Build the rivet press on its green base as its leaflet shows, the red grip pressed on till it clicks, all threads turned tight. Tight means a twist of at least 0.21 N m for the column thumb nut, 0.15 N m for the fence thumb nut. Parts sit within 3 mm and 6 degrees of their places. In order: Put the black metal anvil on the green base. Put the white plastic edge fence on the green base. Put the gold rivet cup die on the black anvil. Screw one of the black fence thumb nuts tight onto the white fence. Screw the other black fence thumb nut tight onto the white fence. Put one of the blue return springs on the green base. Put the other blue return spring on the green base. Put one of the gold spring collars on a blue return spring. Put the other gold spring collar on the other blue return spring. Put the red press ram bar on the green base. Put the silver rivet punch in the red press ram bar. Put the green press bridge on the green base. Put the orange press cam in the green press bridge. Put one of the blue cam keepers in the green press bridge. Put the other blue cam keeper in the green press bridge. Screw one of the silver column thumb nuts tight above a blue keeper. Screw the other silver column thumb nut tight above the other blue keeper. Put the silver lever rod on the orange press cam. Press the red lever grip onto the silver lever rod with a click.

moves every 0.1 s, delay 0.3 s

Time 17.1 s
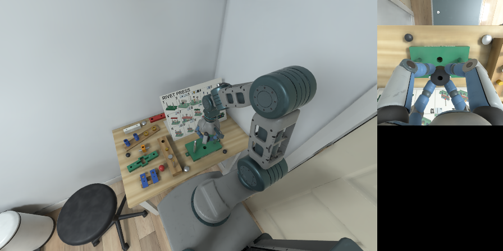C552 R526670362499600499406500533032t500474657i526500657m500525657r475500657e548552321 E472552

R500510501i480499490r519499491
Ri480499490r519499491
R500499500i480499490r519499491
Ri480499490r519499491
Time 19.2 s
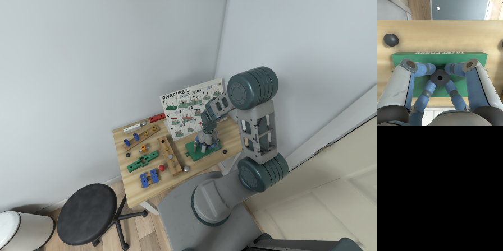C552 R526688362499600499406500533032t500474657i526500657m500525657r475500656e542560332 E472552

Ri480498490m501480490r519498491
Rt500509496i484499493m501485493r515499493
Rt500503499i495500498m500495498r505500498
Rt500499500i501500500m500501500r499500500
R500501500t500497500i503500500m500503500r497500500
Rt500495500i505500500m500505500r495500500
Rt500494500i506500500m500506500r494500500
hold
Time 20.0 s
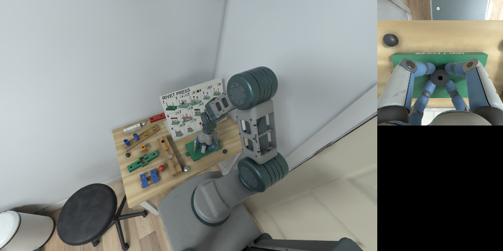C552 R526688362499600499406500533037t500472657i528500657m500528657r473500657e542560332 E472552

hold
R500498500
R500490500
R500479500
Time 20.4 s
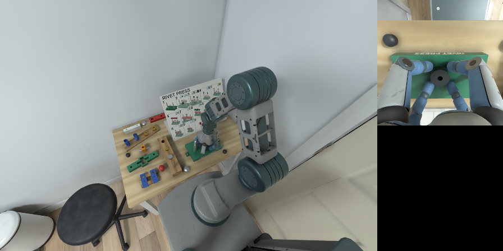C552 R526689362499600499406500533048t500466657i534500657m500533657r467500657e542560332 E472552

R499464500
R497454500500499500500
R492448501
R486447502500499499500
